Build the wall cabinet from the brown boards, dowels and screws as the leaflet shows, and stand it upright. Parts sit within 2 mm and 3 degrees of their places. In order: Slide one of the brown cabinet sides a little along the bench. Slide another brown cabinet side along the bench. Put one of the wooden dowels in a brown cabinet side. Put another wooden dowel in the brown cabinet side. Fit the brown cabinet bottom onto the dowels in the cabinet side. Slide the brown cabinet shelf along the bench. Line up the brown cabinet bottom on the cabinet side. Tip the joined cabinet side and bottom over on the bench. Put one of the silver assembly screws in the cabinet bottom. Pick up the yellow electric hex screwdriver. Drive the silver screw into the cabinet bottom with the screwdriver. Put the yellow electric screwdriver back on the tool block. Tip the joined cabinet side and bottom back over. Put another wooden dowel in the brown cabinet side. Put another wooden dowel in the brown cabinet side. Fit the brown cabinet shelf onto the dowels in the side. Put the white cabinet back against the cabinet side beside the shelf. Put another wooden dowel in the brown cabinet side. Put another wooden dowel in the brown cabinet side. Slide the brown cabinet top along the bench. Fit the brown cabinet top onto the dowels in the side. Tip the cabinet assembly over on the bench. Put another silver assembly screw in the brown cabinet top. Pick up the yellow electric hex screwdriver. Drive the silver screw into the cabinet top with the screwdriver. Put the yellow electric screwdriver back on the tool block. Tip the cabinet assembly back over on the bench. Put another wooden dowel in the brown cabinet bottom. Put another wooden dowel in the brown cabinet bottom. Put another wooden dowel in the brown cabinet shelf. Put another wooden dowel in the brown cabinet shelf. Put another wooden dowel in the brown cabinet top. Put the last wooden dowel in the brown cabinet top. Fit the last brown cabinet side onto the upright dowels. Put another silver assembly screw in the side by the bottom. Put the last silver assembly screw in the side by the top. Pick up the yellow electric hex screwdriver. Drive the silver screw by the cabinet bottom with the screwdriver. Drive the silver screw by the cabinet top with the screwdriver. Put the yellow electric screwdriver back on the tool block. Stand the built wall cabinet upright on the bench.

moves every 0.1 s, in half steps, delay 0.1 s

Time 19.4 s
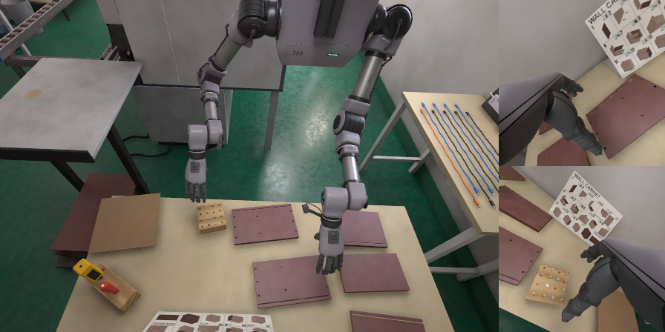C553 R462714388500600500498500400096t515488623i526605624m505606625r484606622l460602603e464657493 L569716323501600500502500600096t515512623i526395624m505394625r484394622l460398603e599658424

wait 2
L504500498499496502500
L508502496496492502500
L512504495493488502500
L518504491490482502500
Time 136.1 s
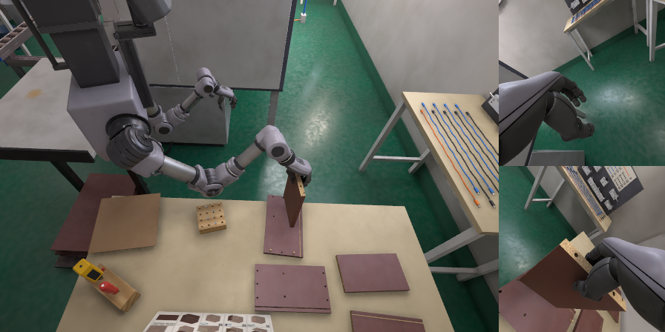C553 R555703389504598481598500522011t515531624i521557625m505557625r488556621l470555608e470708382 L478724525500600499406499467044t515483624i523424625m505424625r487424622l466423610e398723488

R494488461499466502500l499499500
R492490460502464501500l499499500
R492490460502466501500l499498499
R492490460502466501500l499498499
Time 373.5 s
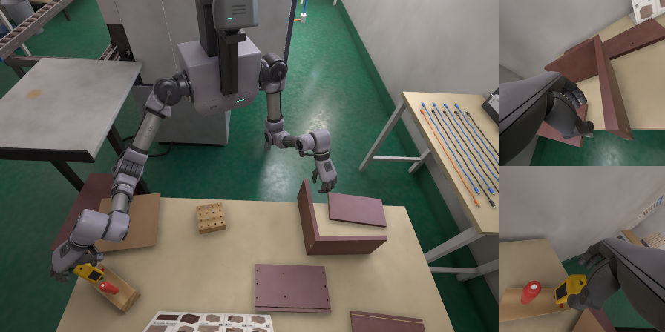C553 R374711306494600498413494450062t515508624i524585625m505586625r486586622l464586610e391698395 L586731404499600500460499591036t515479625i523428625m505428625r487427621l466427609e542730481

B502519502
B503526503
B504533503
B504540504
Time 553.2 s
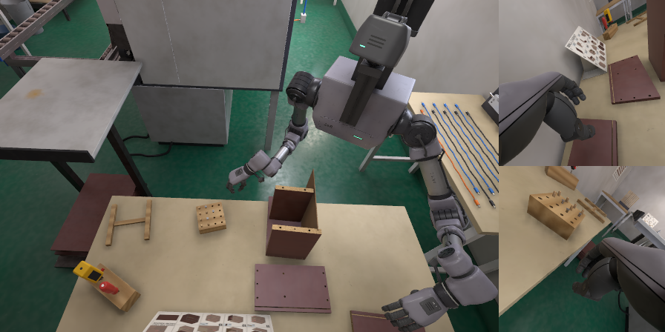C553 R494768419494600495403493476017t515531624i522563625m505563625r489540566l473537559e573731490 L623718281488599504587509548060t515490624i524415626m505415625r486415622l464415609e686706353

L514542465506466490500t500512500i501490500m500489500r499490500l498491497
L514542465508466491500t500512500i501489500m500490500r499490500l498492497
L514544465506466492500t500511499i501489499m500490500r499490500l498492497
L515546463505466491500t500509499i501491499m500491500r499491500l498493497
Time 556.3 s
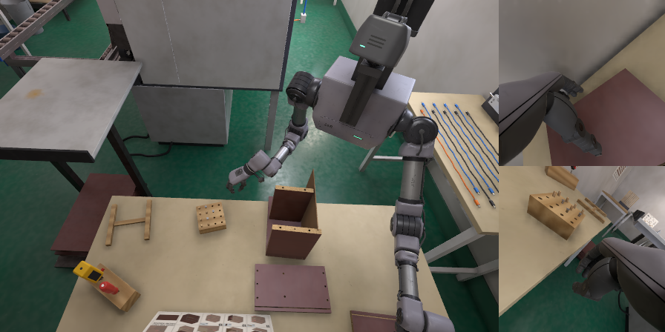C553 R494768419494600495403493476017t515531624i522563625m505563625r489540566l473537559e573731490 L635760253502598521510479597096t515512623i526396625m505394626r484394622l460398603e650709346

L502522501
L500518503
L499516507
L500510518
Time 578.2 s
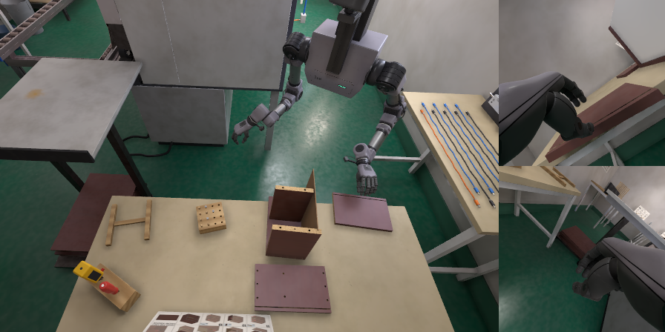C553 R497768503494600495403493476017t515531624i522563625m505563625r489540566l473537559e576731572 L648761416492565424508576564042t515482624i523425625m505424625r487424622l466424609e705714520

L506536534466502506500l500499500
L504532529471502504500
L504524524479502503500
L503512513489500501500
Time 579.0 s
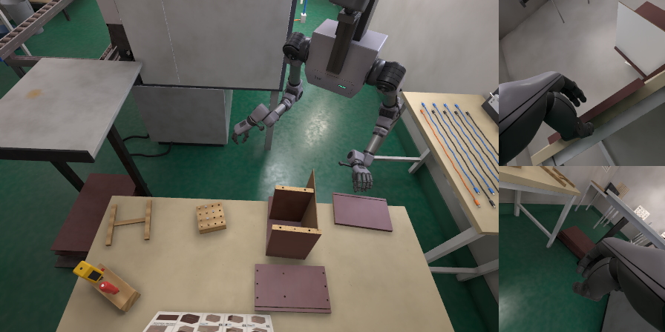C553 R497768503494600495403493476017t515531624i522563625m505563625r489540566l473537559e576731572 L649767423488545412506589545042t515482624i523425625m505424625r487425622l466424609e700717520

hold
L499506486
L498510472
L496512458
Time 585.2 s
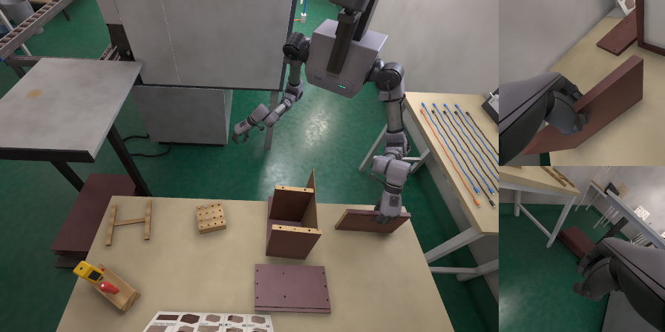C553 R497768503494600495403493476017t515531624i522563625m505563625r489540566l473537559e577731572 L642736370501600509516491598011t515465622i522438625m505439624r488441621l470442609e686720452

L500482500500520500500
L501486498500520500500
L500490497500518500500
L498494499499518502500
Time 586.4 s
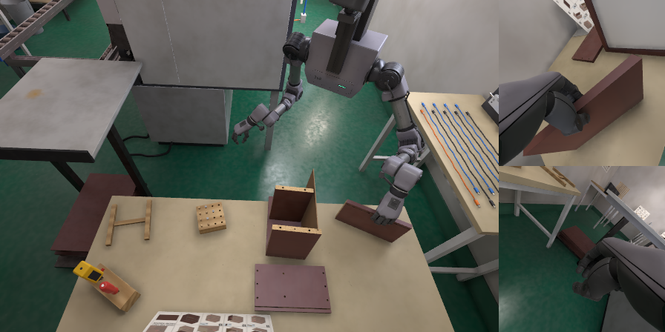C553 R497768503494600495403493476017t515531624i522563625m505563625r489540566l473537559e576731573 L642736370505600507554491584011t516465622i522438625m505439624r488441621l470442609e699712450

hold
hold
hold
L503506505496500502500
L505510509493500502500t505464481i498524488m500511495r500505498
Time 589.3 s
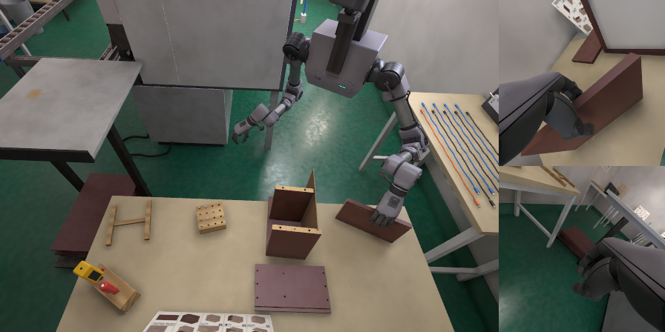C553 R497768503494600495403493476017t515531624i522563625m505563625r489540566l473537559e576731573 L643735372503600504554495584044t515482624i523424625m505424625r487423622l466423609e704708450

L503440497494502495500
L507442495489504488500
L512450492483506480500
L511462491483508480500
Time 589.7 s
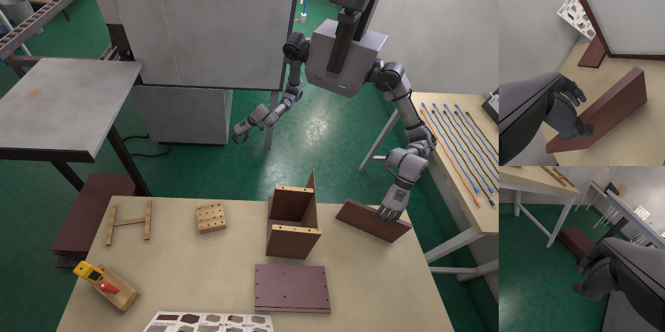C553 R497768503494600495403493476017t515531624i522563625m505563625r489540566l473537559e576731573 L644722371510599497556497583044t515482624i523424625m505424625r487423622l466423609e705704446

L508476494487506484500
L505486497
hold
hold
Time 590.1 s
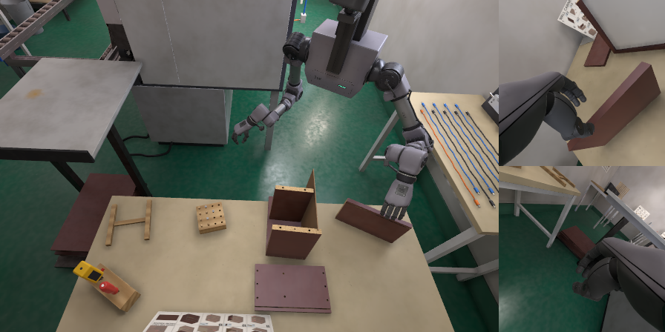C553 R497768503494600495403493476017t515531624i522563625m505563625r489540566l473537559e576731572 L646718369519598489558498581044t515482624i523424625m505424625r487423622l466423609e703706446

hold
hold
hold
B499496500
B498486502
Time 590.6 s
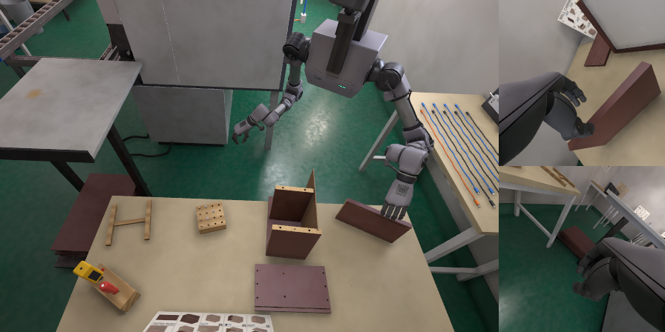C553 R497768503494600495403493476017t515531624i522563625m505563625r489540566l473537559e576731573 L646718369519598489558498581044t515482624i523424625m505424625r487423622l466423609e703706446

B496472504
L493502505500500500500 B494458505
B492448506
B491441507
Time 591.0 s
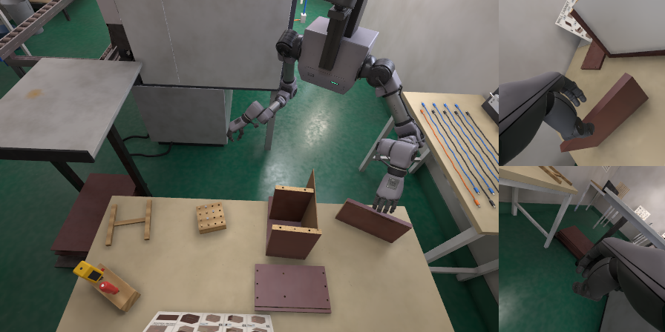C553 R485768512494600495403493475017t515531624i522563625m505563625r489540566l473537559e563731583 L636718380519598489557498582044t515482624i523424625m505424625r487423622l466423609e692706458

B491440507
B491444507
B493452506
B494462504
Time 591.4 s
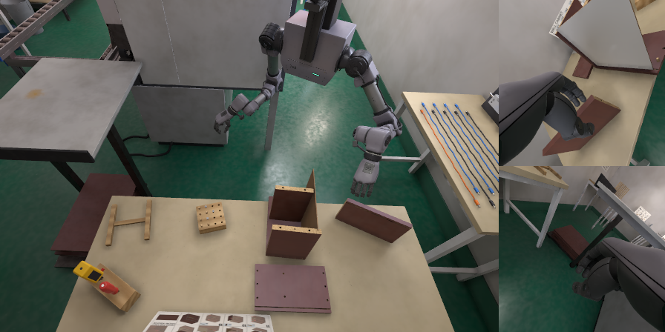C553 R466768525494600495404493473017t515531624i522563625m505563625r489540566l473537559e543731598 L620718397519598490555498583044t515482624i523424625m505424625r487423622l466423609e674706475

B496478502
B499492501
hold
L504498495
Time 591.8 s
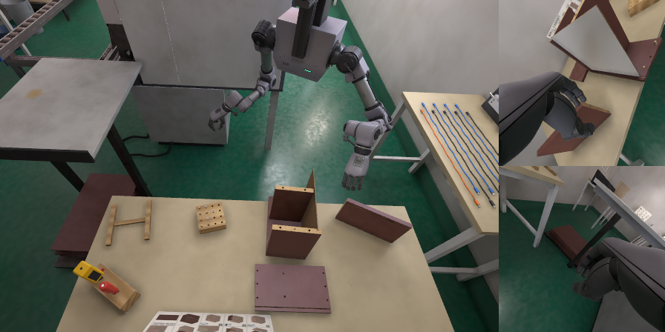C553 R462768528494600495404493473017t515531624i522563625m505563625r489540566l473537559e538731601 L616718401519598490555498583044t515482624i523424625m505424625r487423622l466423609e670706479

hold
hold
hold
hold
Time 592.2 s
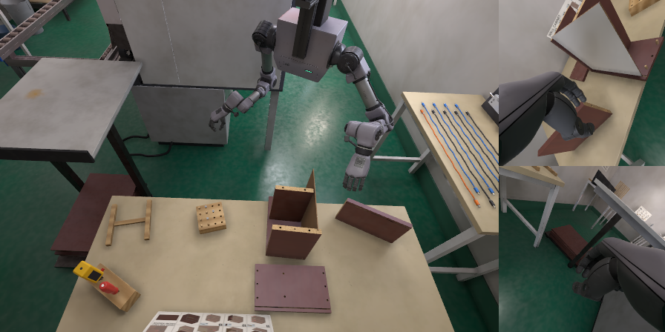C553 R462768528494600495404493473017t515531624i522563625m505563625r489540566l473537559e539731601 L616718400519598490555498583044t515482624i523424625m505424625r487423622l466423609e670706479

R500486484500492500500 L497500497495500493500t500501500i500499500m500499500r500499500l500499500
R499472470501482498500 L491502495490498484500
R495458456501474498500 L484502491487498476500
R494452451504468498500 L482502490483498470500
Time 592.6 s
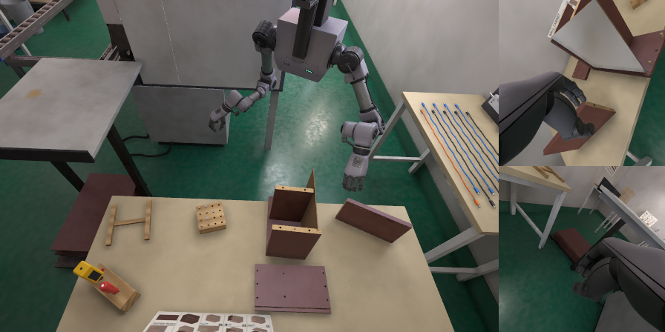C553 R462763523495600495408494462017t515531624i522563625m505563625r489540566l473537559e537732597 L615718399529594484554498584045t515483624i523423625m505423625r487423622l466422609e655716480

R497448448504466498500 L485502493482496469500
R500448448503466497500 L485502493482496469500
R498450446503468497500 L486502491482498469500
R498450446503468497500 L485502490483498467500
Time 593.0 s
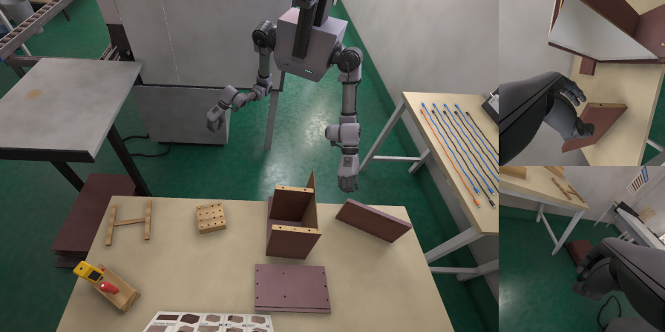C553 R461752512498600497420496440017t515531624i522563625m505563625r489540566l473537559e529735586 L613718397548583473552498586045t515483624i523423625m505423625r487423622l465422609e631726485

R499448445503466497500 L485504490483496467500
R497450448501466498500 L485504490482496469500
R497450448503466497500 L486504491482498469500
R500452450503470497500 L488506493483498470500
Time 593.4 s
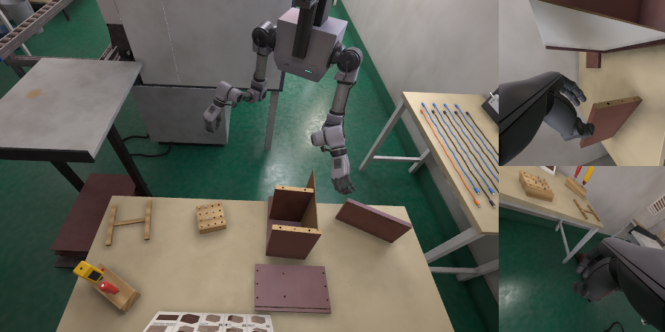C553 R461742500500600499438499422017t515531624i522563625m505563625r489540566l473537559e519735573 L610718395567566464549498587046t515483624i523423625m505423625r487423622l465422609e615729492

R500458456501474498500 L488508490483498470500
R499470467500480497500 L488514490482498469500
R500484484 L489526491482496469500
L488542493483496470500
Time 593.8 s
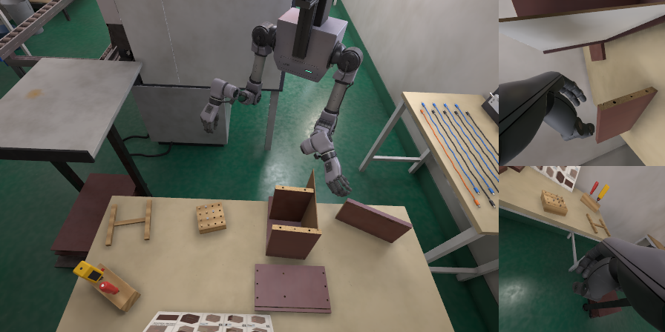C553 R460735493501600500450500414017t515531624i522563625m505563625r489540566l473537559e513733565 L608720392580544459546498589046t515483624i523423625m505423625r487423622l465422609e609731499

R501500498500500500500 L489564491485498474500
L491586492485500477500
L494596495489500483500
L498598496493500489500
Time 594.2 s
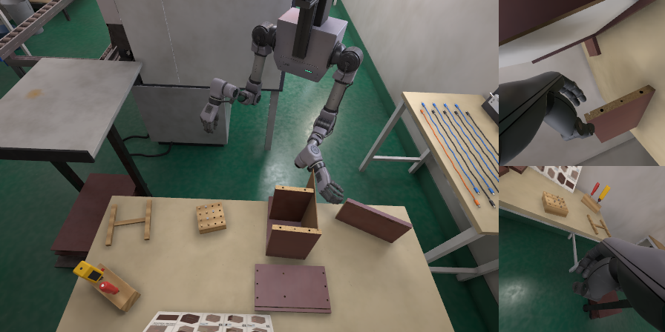C553 R460735493501600500450501414017t515531624i522563625m505563625r489540566l473537559e513733564 L606736391586526457545500589046t515483624i523423625m505423625r487423622l465422609e611732503

L498582496495500493500
R500500500 L500560497497500495500
L500534500
L500510500
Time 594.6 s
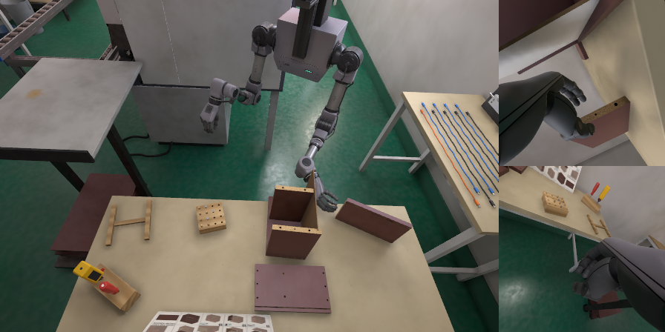C553 R460735493501600500450500414017t515531624i522563625m505563625r489540566l473537559e513733564 L606749390587521456545500589046t515483624i523423625m505423625r487423622l465422609e612732503

hold
hold
hold
L514502493t500498500i500502500m500501500r500502500l500501500
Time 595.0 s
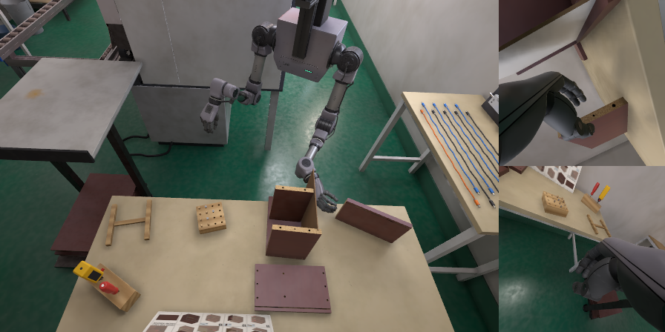C553 R460735493501600500450500414017t515531624i522563625m505563625r489540566l473537559e513733564 L606749390587521456545500589046t515483624i523423625m505423625r487423622l465422609e612732503

L527506486t500495500i500503500r500503500l501503500
L539510481t501480496i499510498m500505499
L545512480t500499500i500501500m500502500
L548512477
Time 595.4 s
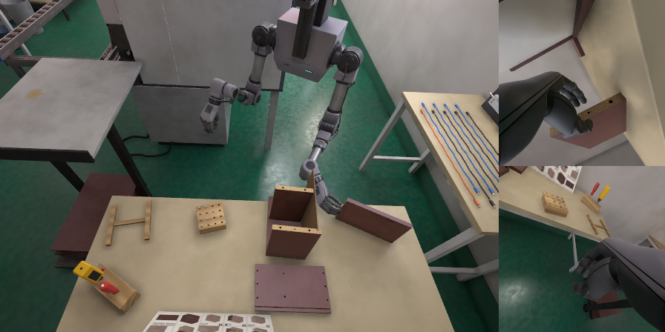C553 R460735493501600500450500414017t515531624i522563625m505563625r489540566l473537559e513733564 L613751387587521456545500589028t516471623i523430625m505426625r487425622l466425609e618732500

L548512477
L538508480
L527508486
L514504493
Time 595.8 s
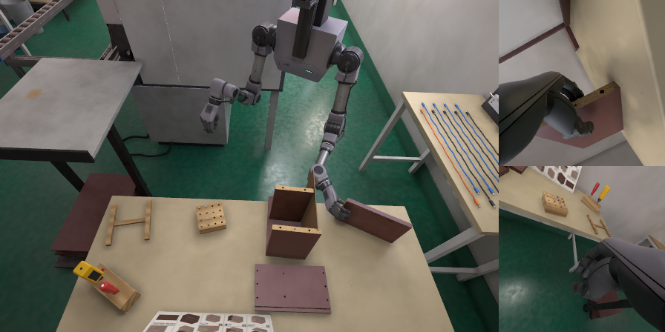C553 R461735493501600500450500414017t515531624i522563625m505563625r489540566l473537559e513733564 L622753382587521456545500589039t515480624i523426625m505425625r487425622l466425609e624731497

hold
hold
Lt500499500i500502500m500501500r500502500l500501500
Lt500496500i500505500m500505500r500505500l501504500
Li500505500l501504500
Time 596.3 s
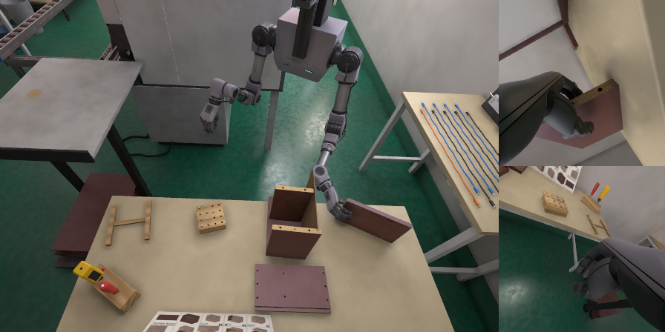C553 R460735493501600500450500414017t515531624i522563625m505563625r489540566l473537559e513733564 L622754382587521456545500589036t515479624i523428625m505427625r487428622l466427609e624731497

Lt500496500i499505500m500505500r500505500l501504500
Lt500496500i499505500m500505500r500505500l501505500
Lt500496500i499505500m500505500r500505500l501505500
Lt500496500i499506500m500505500r500505500l501505500
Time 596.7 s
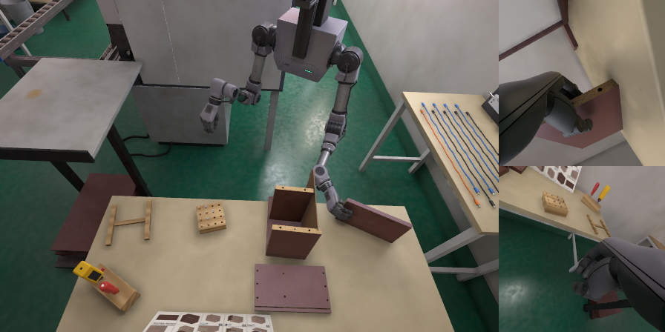C553 R460735493501600500450500414017t515531624i522563625m505563625r489540566l473537559e513733564 L622754382587521456545500589025t515474624i522435626m505434625r488434622l468433610e624731497

Lt500495500i499506500m500505500r500505500l501505500
Lt500495500i499506500m500505500r500505500l501505500
Lt500495500i500501500m500505500r500505500l501506500
Lt499500500m500505500r500505500l501506500
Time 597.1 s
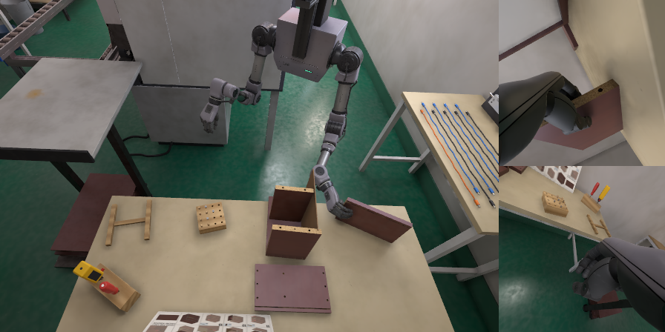C553 R460735493501600500450500414017t515531624i522563625m505563625r489540566l473537559e513733564 L622754382587521456545500589016t515470625i522439626m505439625r488440622l469439610e624731497

Lt501488496i499508497m500502499r501506500l501506500
Lt504465484i498521492m500508496r500505498
Lt508448467i498529486m500513493r501508497
Lt509445461i497531483m500514492r501509496l500504499
Li497532482m500515492l500506498
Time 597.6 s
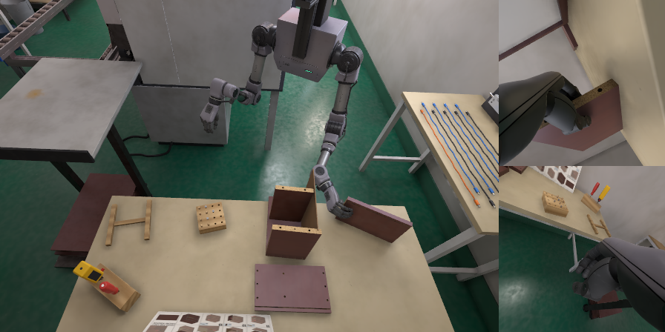C553 R460735493501600500450501414017t515531624i522563625m505563625r489540566l473537559e513733564 L622754382587521456545500589011t515468624i521441625m505441625r488442622l470443610e624731497

R500500500 Li497533482l500506498
Ll500505498
Ll500504499
hold
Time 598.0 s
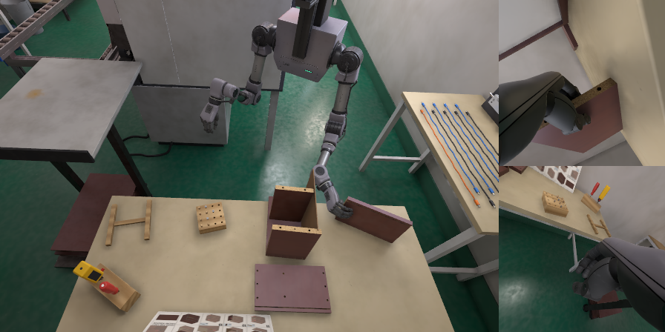C553 R461735493501600500450500414017t515531624i522563625m505563625r489540566l473537559e513733564 L622754382587521456545500589011t515467624i522441626m505441625r488443622l470445609e624731497

Lt510447462i497534481l499503499
Ll500504499
Ll500504499
Ll499503499
Ll499504499
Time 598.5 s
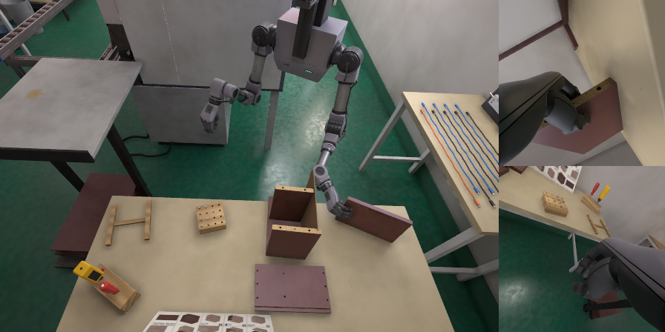C553 R461735493501600500450500414017t515531624i522563625m505563625r489540566l473537559e513733564 L622754382587521456545500589011t516467624i522441626m505442625r488443622l470445609e624731497

Ll499503499
Ll499503499
L500498500l499503499
L502490501502500504500l499503499
L503478500504500508500r501509496l499503499
L504462495507500514500l499502500
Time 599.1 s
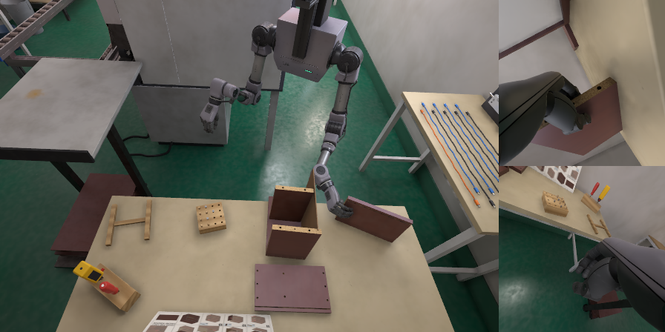C553 R460735493501600500450501414017t515531624i522563625m505563625r489540566l473537559e513733564 L622752382586525456545500589011t516467624i522441626m505442625r488443622l470445609e625731497

L505450494510500519500l499501500
L507438495511500525500l499502500
L507432495512500529500l499503499
L509434495514500530500l499503499
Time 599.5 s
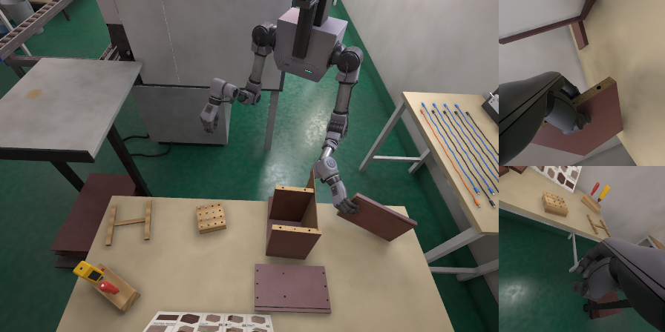C553 R460735493501600500450501414017t515531624i522563625m505563625r489540566l473537559e513733564 L624741381580543459545500589011t516467624i522440626m505442625r488443622l470445609e627730495

L511434493516500531500l499503499
L512438492516500531500l498502500
L512440492516500531500l498502500
L512444492517500530500l498502499
